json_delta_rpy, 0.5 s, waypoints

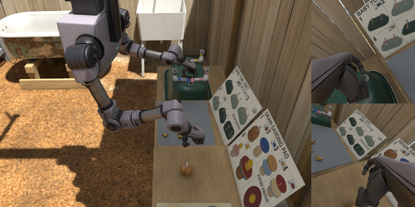R 495 -175 168, 0 0 -100, 76 66 0, 20, tips 15 22 108, 23 71 109, 5 44 74, -11 40 66, -27 38 59. L 406 465 132, 0 -1 -100, -94 -35 1, 9, tips 15 -29 108, 22 -61 109, 5 -45 64, -12 -43 57, -28 -39 52. Base. Camera 550 -1112 1111, -19 77 -60, 98 22 -3

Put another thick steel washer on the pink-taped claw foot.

{"right": {"position": {"x": 0.3, "y": -0.3, "z": -0.1}, "thumb": {"thumb_x": 0.1, "thumb_y": 0.2, "thumb_z": 0.1}, "index": {"index_x": 0.2, "index_y": -0.5, "index_z": 0.0}, "middle": {"middle_x": 0.0, "middle_y": 0.0, "middle_z": 0.1}, "ring": {"ring_x": -0.1, "ring_y": -0.1, "ring_z": -0.1}, "little": {"little_x": -0.3, "little_y": 0.2, "little_z": -0.3}}, "left": {"position": {"x": 35.7, "y": 152.7, "z": 36.4}, "rotation": {"roll": 0.4, "pitch": -0.2, "yaw": 36.3}, "grip": 0.00, "thumb": {"thumb_x": 0.7, "thumb_y": -4.6, "thumb_z": -1.6}, "index": {"index_x": -1.0, "index_y": 4.0, "index_z": -2.0}, "middle": {"middle_x": 0.0, "middle_y": -0.1, "middle_z": 0.0}, "ring": {"ring_x": 0.1, "ring_y": -0.1, "ring_z": 0.0}, "little": {"little_x": 0.3, "little_y": 0.4, "little_z": 0.4}}, "base": {"forward": 0.0, "left": 0.1, "turn_left": 0.0}}
